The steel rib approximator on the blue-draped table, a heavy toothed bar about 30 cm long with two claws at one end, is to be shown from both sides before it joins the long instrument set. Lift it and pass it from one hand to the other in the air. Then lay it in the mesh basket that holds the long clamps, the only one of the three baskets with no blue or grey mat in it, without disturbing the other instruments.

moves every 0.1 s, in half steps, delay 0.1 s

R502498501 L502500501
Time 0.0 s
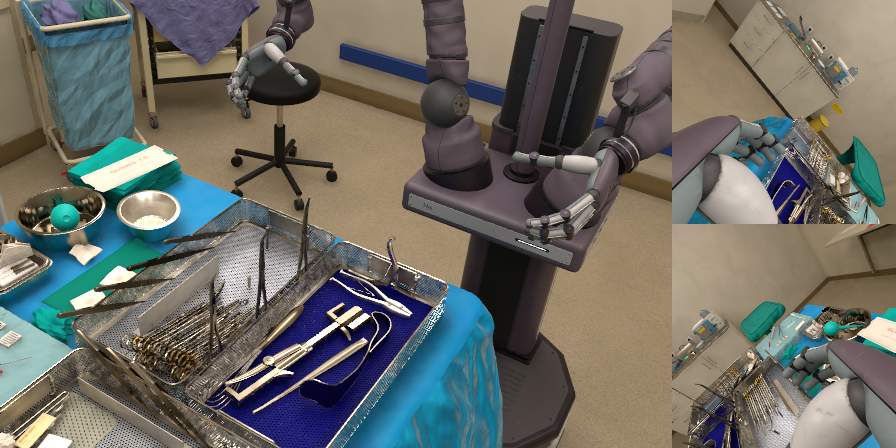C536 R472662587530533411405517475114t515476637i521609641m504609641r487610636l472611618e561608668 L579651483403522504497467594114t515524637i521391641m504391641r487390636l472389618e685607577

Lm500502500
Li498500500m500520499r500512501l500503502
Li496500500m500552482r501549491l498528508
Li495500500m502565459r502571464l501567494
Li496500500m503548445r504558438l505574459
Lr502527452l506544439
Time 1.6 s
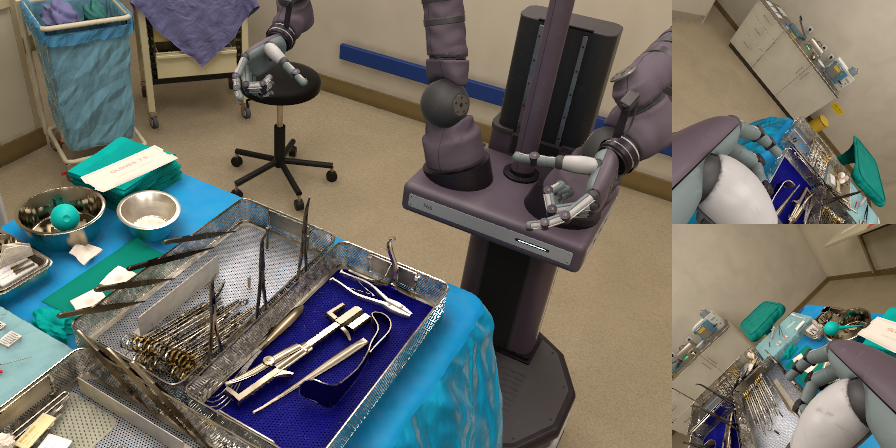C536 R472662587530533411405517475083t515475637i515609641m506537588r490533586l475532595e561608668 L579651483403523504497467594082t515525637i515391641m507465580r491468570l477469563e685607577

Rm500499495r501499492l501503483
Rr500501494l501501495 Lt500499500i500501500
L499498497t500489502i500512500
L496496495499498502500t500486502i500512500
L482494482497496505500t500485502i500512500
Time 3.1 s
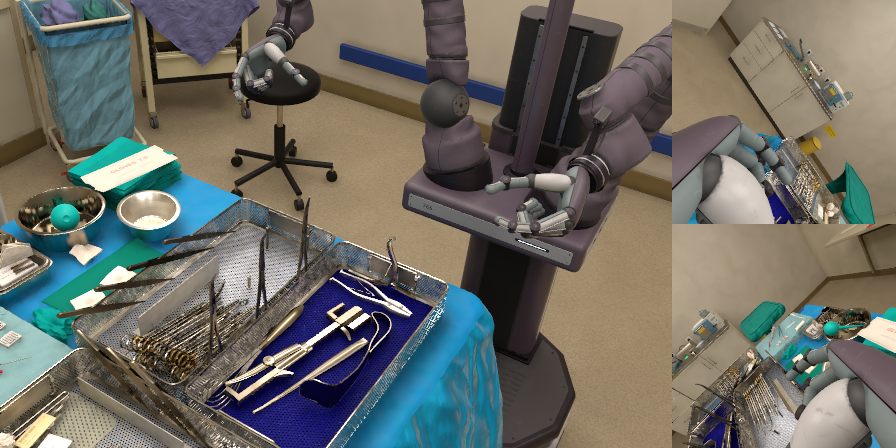C536 R472662587530533411405517475082t515475637i515609641m506535580r491532571l477531563e561608668 L565650468401513492489471595027t515491640i515433641m507465580r491468570l477469563e674607562

L472506475498488499500t500492500
L472506475499488497500t500492500
L472508475499490497500t500495499i500508498m500500498r500500499l500499499
L472508472499490497500t500497500i499500500m500500499l500499500
L455522461500484496500i500498500e434504471
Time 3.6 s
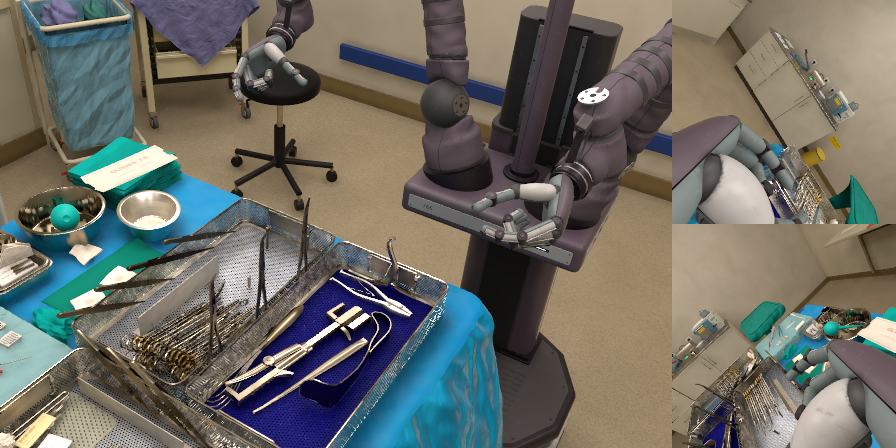C536 R472662587530533411405517475082t515475637i515609641m506535580r491532571l477531563e561608668 L559651462402513485481472594012t515480639i515441640m507465579r491468570l477468562e668607557

L433538446500474491500m500500501
L411560441501468485500r500500501
L400576445503464477500
L397588459506466471500
L400598476508468466500
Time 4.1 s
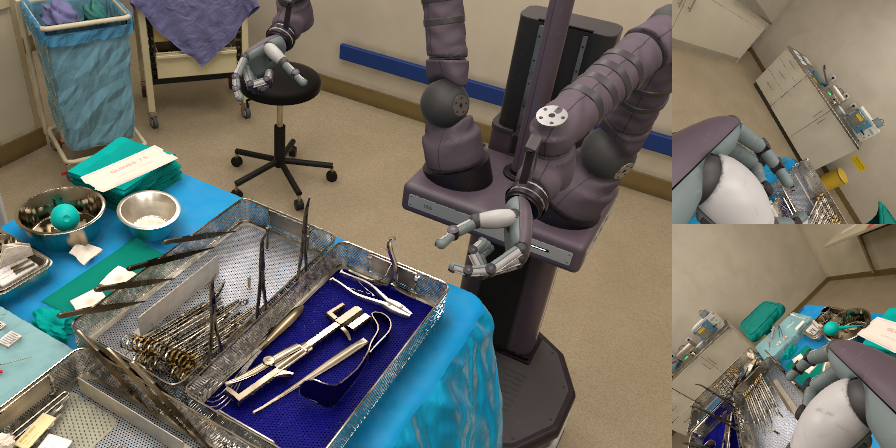C536 R472662587530533411405517475082t515475637i515609641m506535580r491532571l477531563e561608668 L545662451408522468463474589014t515479640i515437640m507465580r491468570l477468563e650609550

L402604499513472462500
L404608516515476458500
L406606535516482459500
L409606550517486457500
L414602564518490460500
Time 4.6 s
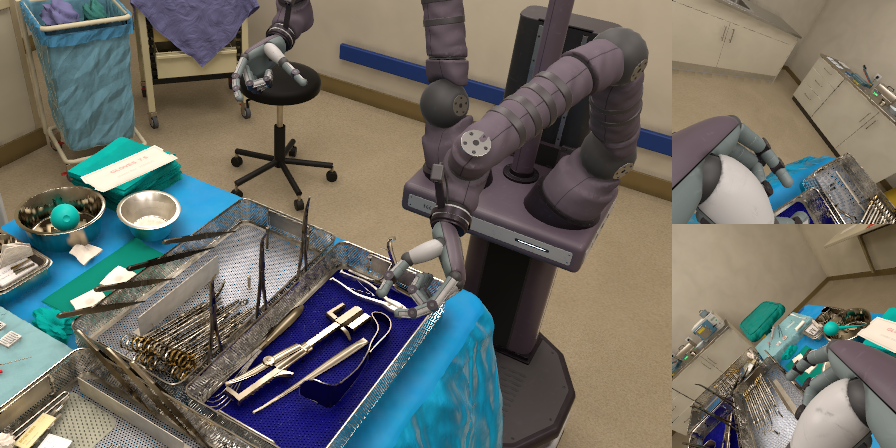C536 R472662587530533411405517475082t515475637i515609641m506535580r491532571l477531563e561608668 L526683451424548456442480579014t515479640i515437640m507465580r491468571l477468563e625618542

L417598574520494461500
L423592584520498461500
L427588591521500463500
L437578589519502467500
L446566580518504473500
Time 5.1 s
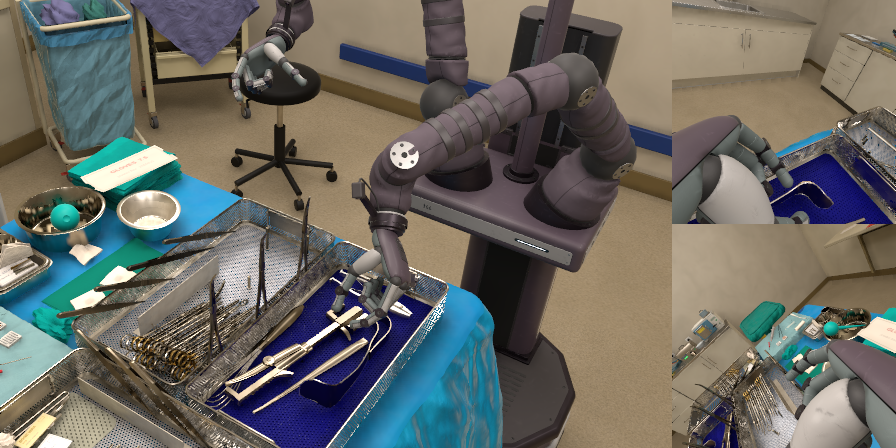C536 R472662587530533411405517475082t515475637i515609641m506535580r491532571l477531563e561608668 L511703466441571462435487575014t515479640i515437640m507465580r491468571l477468563e607630541

L462548561513504480500
R504498500 L477530540
L489514521504502493500
hold
hold
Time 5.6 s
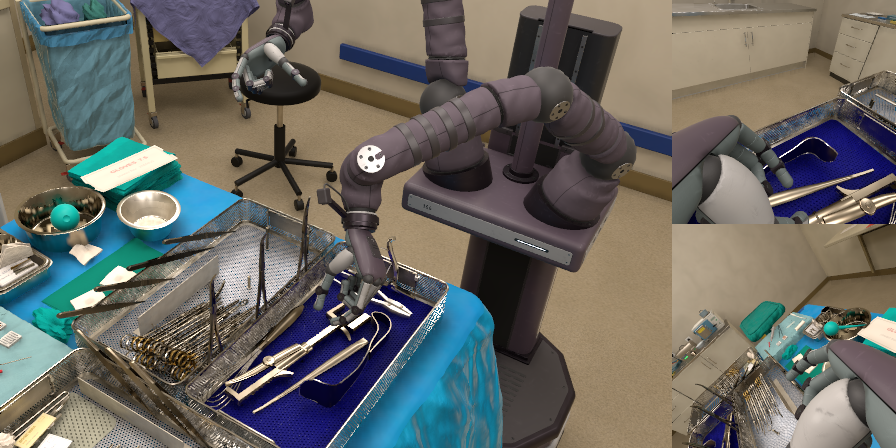C536 R472662587530533411405517475082t515475637i515609641m506535580r491532571l477531563e561608668 L505712476450580468435489575014t515479640i515437640m507465580r491468571l477468563e598638542

hold
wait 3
L506496501
hold
hold
hold
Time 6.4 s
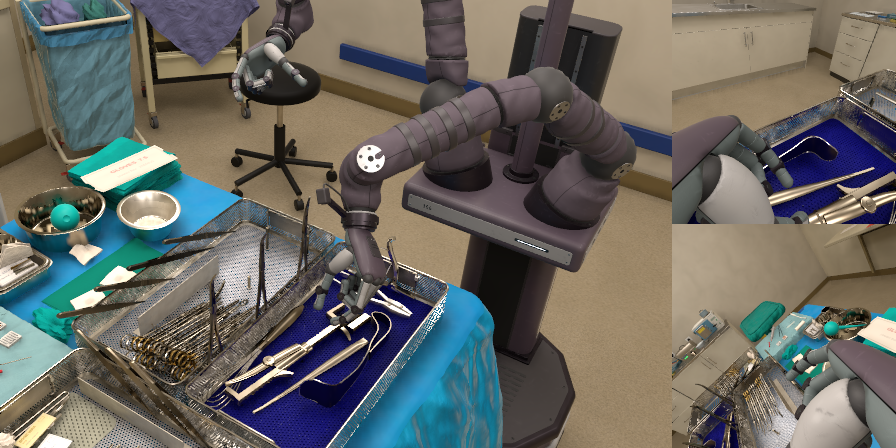C536 R472662587530533411405517475082t515475637i515609641m506535580r491532571l477531563e561608668 L505712477450580468435489575014t515479640i515437640m507465580r491468571l477468563e598638542

L502504501
L497514501
L492534503
L487552504
L482566504e468538502
L482568504e469538504
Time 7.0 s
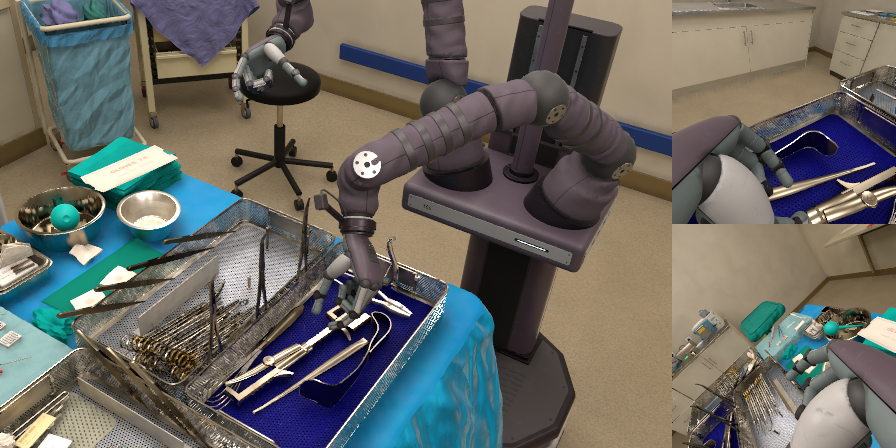C536 R472662587530533411405517475082t515475637i515609641m506535580r491532571l477531563e561608668 L503718477450581468435489575014t515479640i515437640m507465580r491468571l477468563e595642542

L487560503
L492550503
L499538502
L502532501
L502522501
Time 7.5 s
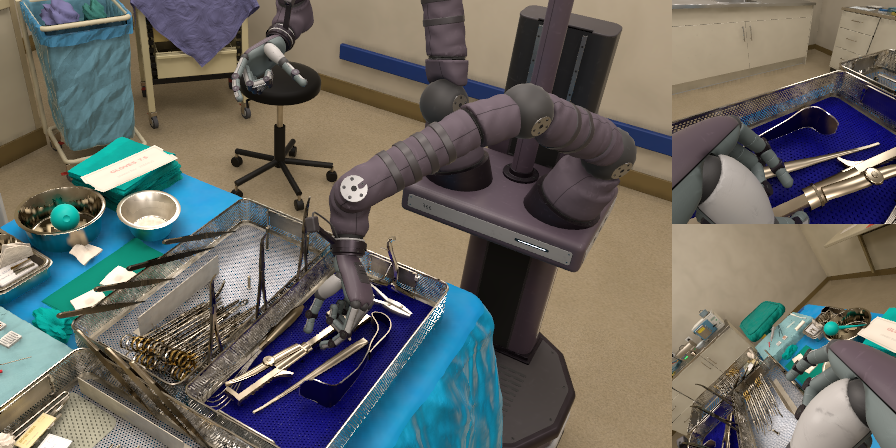C536 R472662587530533411405517475082t515475637i515609641m506535580r491532571l477531563e561608668 L501728477450581468435489575014t515479640i515437640m507465580r491468571l477468563e591646542

L502516501
hold
hold
hold
Lt500494500i500504500
hold
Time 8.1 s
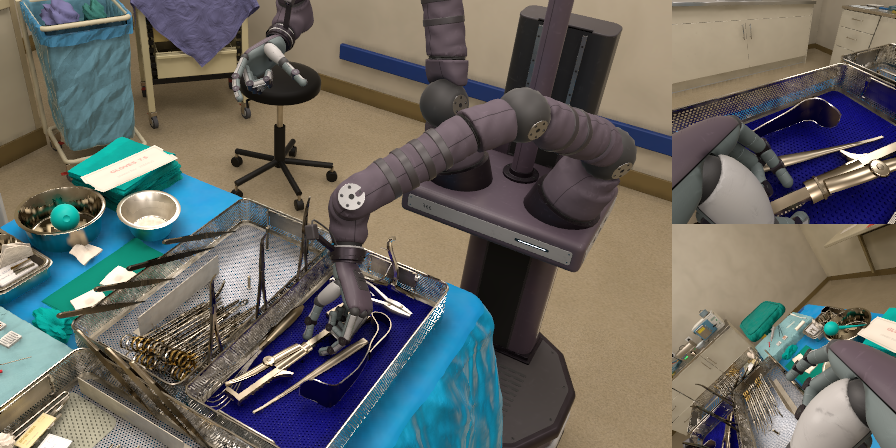C536 R472662587530533411405517475082t515475637i515609641m506535580r491532571l477531563e561608668 L501731477450580468435489575014t515479640i515437640m507465580r491468571l477468563e590648542

Lt500495500i500504500
Lt499500500i500504500
Li500504500
Li500505500
Li500505500
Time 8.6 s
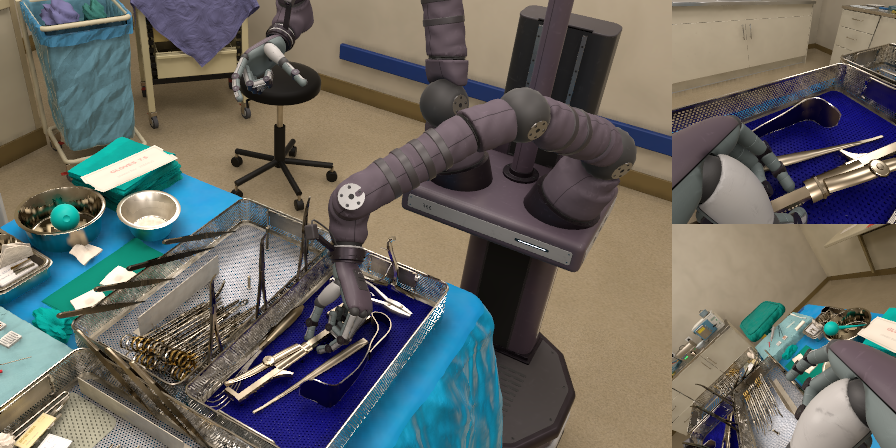C536 R472662587530533411405517475082t515475637i515609641m506535580r491532571l477531563e561608668 L501731477450580468435489575007t515476640i515444641m507465580r491468571l477468563e590648542

Li499505500
Lt501498499i500501499
Lt502484496i502513494m500500498r500500498l500500498
Lt502471491i504524487m500500496r500500496l500500497
Lt503464486i505533481
Lm500500496r500500496l500499497
